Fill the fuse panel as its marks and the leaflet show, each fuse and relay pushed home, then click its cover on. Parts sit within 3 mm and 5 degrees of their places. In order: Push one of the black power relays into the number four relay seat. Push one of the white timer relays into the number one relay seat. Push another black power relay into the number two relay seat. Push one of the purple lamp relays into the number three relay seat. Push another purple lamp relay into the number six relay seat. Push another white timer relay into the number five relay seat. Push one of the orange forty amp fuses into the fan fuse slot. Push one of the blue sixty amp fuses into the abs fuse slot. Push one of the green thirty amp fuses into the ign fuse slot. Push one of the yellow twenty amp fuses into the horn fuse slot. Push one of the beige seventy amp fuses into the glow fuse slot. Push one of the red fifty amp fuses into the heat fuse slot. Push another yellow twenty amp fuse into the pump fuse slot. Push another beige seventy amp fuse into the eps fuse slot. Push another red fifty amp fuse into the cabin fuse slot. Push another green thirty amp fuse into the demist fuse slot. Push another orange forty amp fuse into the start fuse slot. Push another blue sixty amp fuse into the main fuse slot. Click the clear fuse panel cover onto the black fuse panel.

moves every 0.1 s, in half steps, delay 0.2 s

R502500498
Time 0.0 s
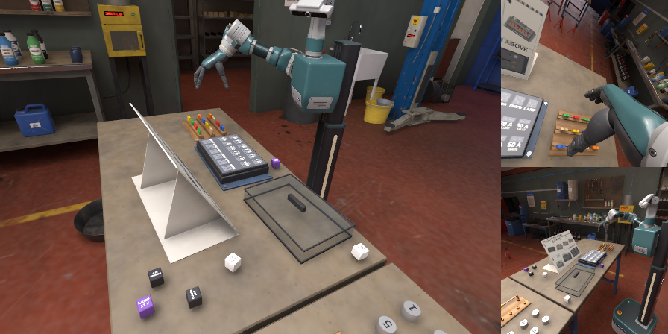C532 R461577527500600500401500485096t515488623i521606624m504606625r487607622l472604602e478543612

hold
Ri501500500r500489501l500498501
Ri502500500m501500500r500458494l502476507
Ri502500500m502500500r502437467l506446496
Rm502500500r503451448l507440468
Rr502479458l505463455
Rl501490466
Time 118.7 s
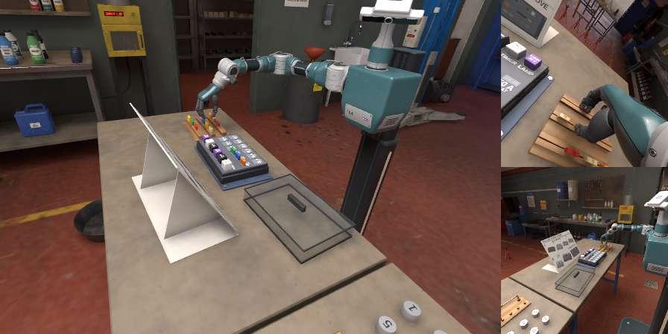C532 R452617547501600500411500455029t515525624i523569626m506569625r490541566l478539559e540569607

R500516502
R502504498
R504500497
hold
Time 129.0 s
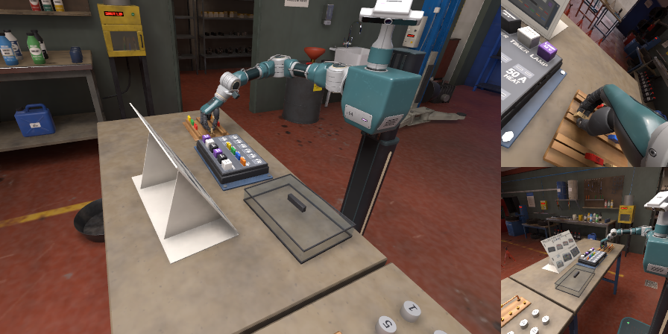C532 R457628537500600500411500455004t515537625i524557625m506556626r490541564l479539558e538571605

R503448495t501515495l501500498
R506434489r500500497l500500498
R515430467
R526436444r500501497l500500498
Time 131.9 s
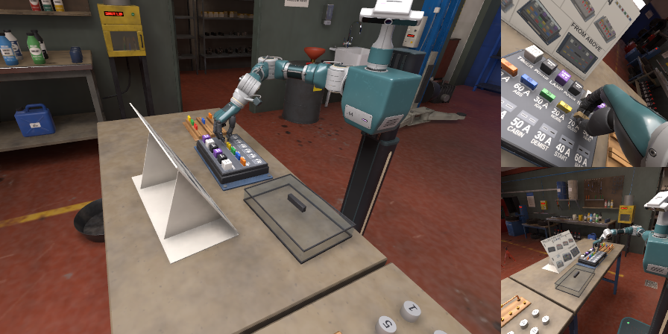C532 R476619494497600501413498452004t515537625i524556625m506555626r489543556l478542551e522570586

R502512500t503523491i497489496m499487493
R504518499t504530486i497486494m498484491
R504524499t504531486i497485494
R504526499t504531485i497486494
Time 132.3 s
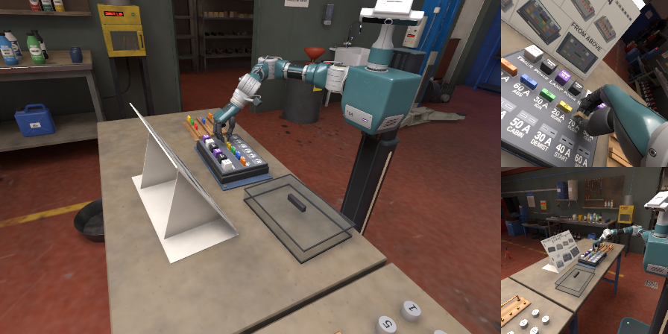C532 R476620494496600501413497452003t516537625i523556625m509555625r489543556l478542551e522570586

R504526499
hold
hold
R504508499t501516494i499493497m497492496
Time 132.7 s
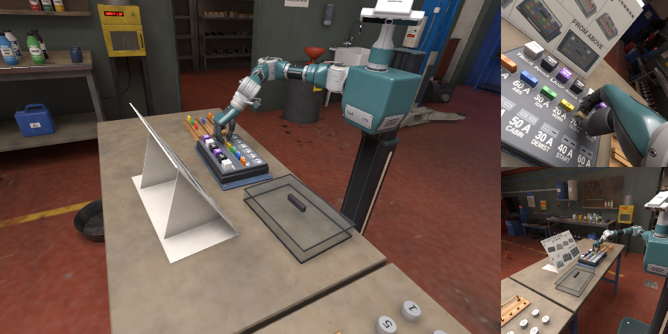C532 R476622494496600501413497452003t516537624i523555625m509555625r489543556l478542551e522571586

R504504499t500500501i501500500m500499500
R504502499t500499500i500501500m501501500
Rt500499500i500502500m501501500
Rt500499499i499502500m500502499
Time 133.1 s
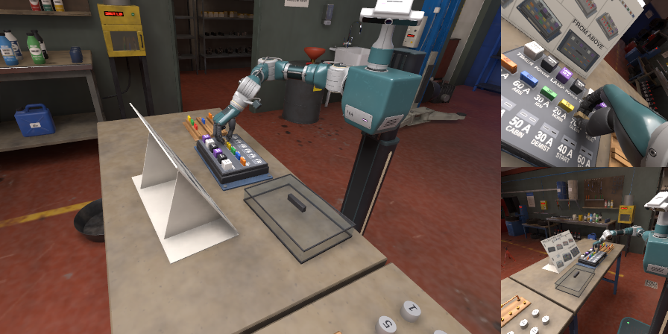C532 R475622494497600501413498452006t516535625i524556625m509556626r489543556l478542551e522571586

R504498499t500498500i500503500m500502500
R504484499t500492499i500509500m501510499r500500503l500500502
R500468502t500489499i500511500m499514499r500499504l500499503
R488454516t500492500i500507500m499510500r500498507l501497504
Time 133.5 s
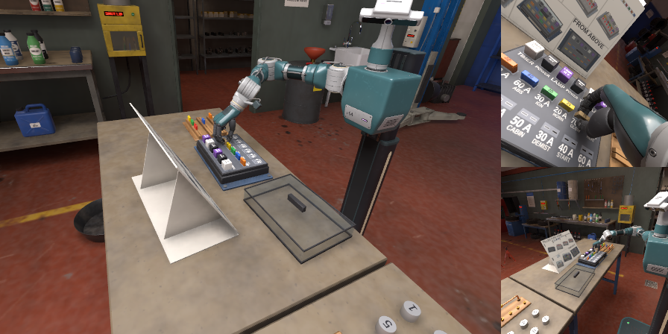C532 R476621494497600501413498452014t516532625i524561625m510560625r490543557l478542552e522571586

R475452534i500503500m497503500l501498505
R456466557500500498500t499500500r500501503l500500503
R442486575500502498500m498499500r500500502l500501503
R437498584r500500502l501500502e526496537
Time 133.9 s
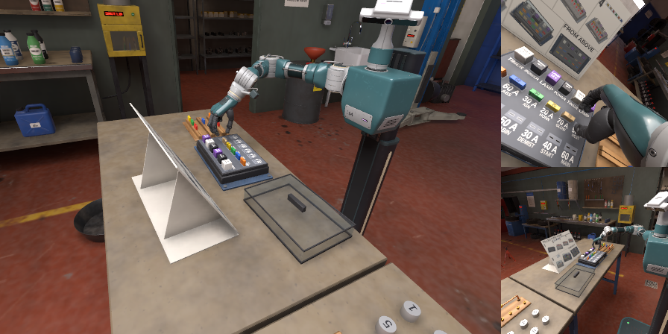C532 R470612502498600501412499452030t515524624i524569625m507569625r490541563l478539557e524568590

R437502584500502500500r500499502l501500501e522496529
R437502582500502500500l501500501e517500522
R435504582500502498500l500500501e512502516
R435504584
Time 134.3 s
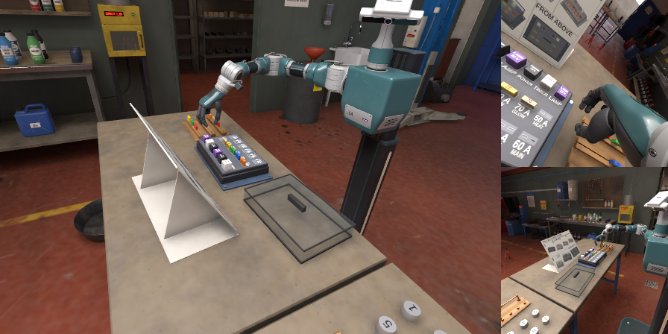C532 R456613520499600501412499453029t515525624i524569625m506569625r490541566l479540559e529568596

R437506582498504500500
R446516573
R458526559500502500500
R475530534
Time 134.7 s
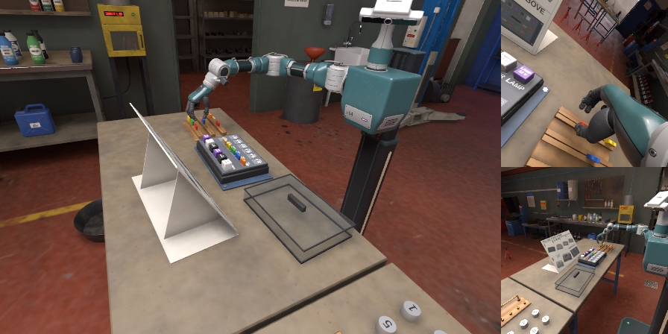C532 R441616540500600500411500455029t515525624i524569625m506569625r490540566l478539560e531569598

R490530514
R500518502
hold
hold
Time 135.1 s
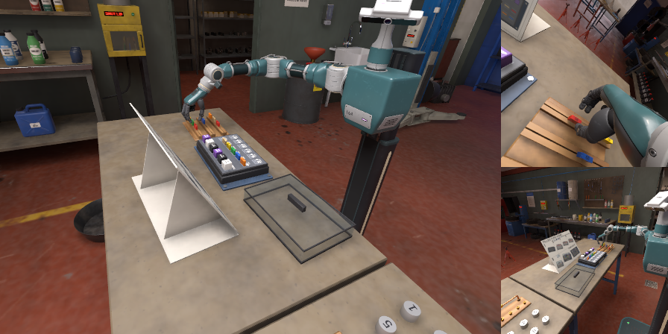C532 R438621543500600500411500455029t515525624i524569625m506569625r490540566l478539560e530571597

R504512499500502500500t500501500i500498500m500498500
R504526499500504500500t500504500i500496500m500496500
R504530499
R504524499t500503500i500496500m500496500
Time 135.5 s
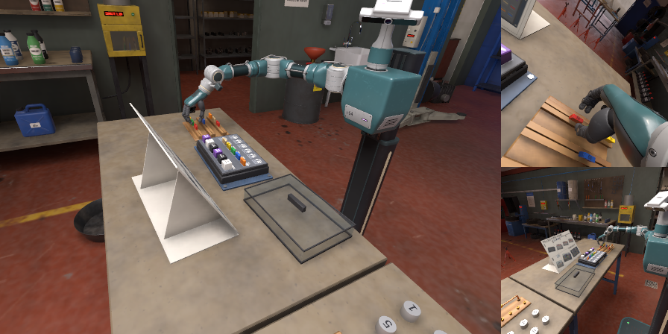C532 R438624543500600500410500456026t515526624i524567625m506567625r490540566l478539560e530571597

R504512499t500503500i500496500m500496500
Rt500503500i500496500m500496500
Rt500503500i500496500m500496500
Rt500503500i500496500m500496500
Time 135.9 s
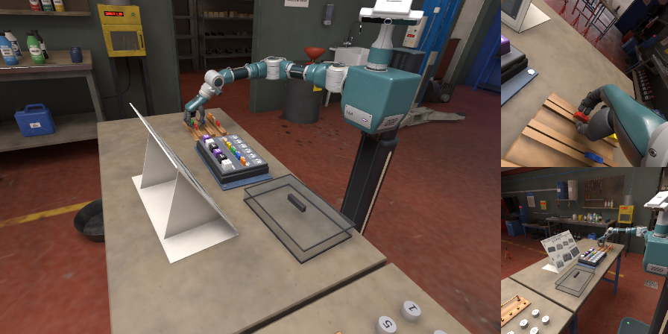C532 R438628543500600500410500456016t515530624i524562625m506562625r490540566l478539560e530572597

Rt500503500i500496500m500496500
Rt500503500i500496500m500496500
Rt500503500i500495500m500496500
R502496498t500504500i500495500m500495500
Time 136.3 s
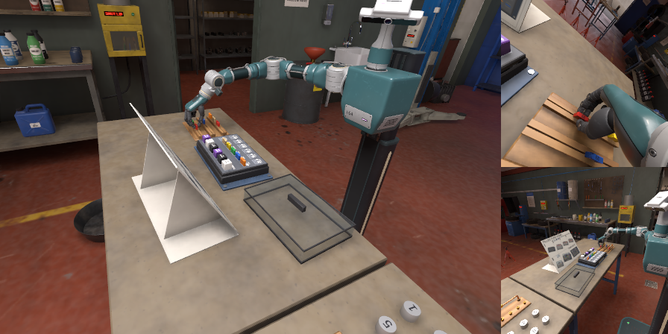C532 R438628543500600500410500456008t515534624i524557625m506557625r490540566l478539560e530572597

R502484498t500502499i500499499m500499499
R504468497t501508497i499498498m500498498r500500498l501500498
R507446495t501514495i498496497m500496497r500500497
R512430488i498494498m499494497l501500497e500480502
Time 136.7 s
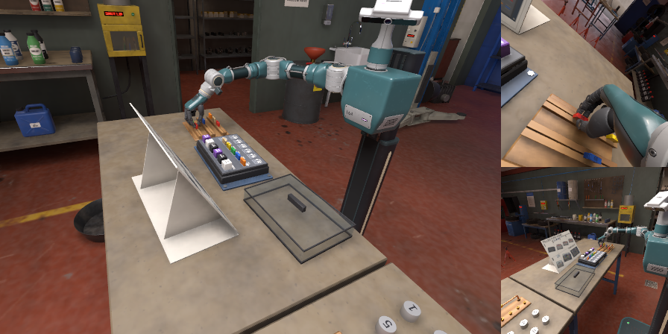C532 R438624543500600500410500456006t515535624i524556625m506556625r490540565l479539559e530572597

R528430468r500500497e501478504
R547438445i499493498r500500497l501500498
R560462429500498500500l500500498
R567480422r500500497l500500498
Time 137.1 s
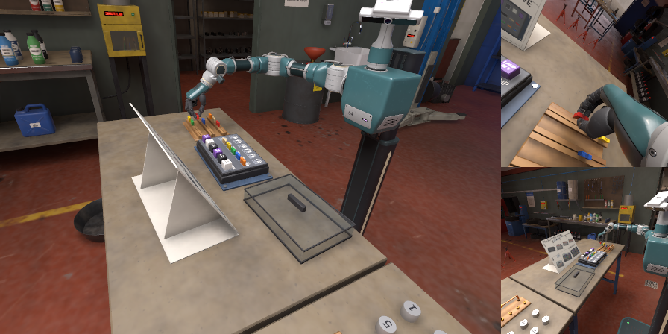C532 R444611536500600500410500456004t515536623i523556625m506556625r490540562l479539556e531568598

R569494421
R569498419r500501497l500501498
R569502419e487496482
R567504422500498500500e483494478
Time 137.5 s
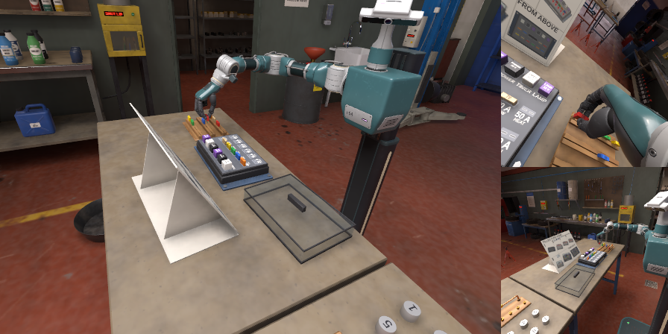C532 R458608519500600500410500456004t515536623i523556625m506556625r490540559l479540554e529567597

R559518435r500501498l500501498
R545532451
R525538474500500498500
R509532491r500502499
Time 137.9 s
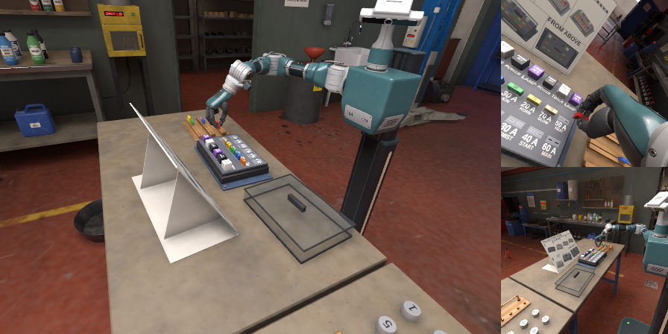C532 R470612505499600500411500455004t515536623i523556625m506556625r490542556l478541551e526567592

R504518499
hold
hold
hold
